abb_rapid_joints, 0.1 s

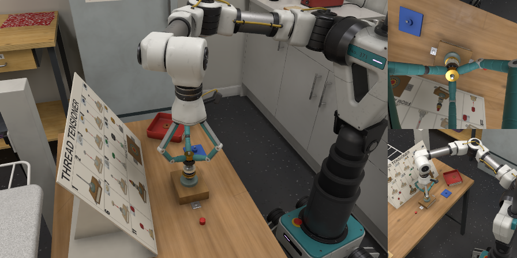R joints 105 25 -92 77 -83 93 164, 604 -33 92, 0 0 -100, 36 93 0, 20, tips 0 -17 167, 14 8 167, -13 8 166. Torso joints 272. Camera 867 518 640, -36 -73 -58, -90 44 1
MoveAbsJ [104.7,24.6,-92.3,77.1,-82.8,93.0,163.7], vmax, fine, tool0;
g_MoveTo 19.6;
Set_thumb [0.0,-16.6,167.0];
Set_index [14.4,7.7,166.7];
Set_middle [-13.4,7.9,166.5];
Set_torso [271.9];

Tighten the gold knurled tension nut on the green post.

MoveAbsJ [104.7,24.5,-92.3,76.9,-82.7,93.2,163.6], vmax, fine, tool0;
g_MoveTo 20.1;
Set_thumb [0.0,-17.6,167.0];
Set_index [15.4,7.7,166.7];
Set_middle [-14.4,7.9,166.5];
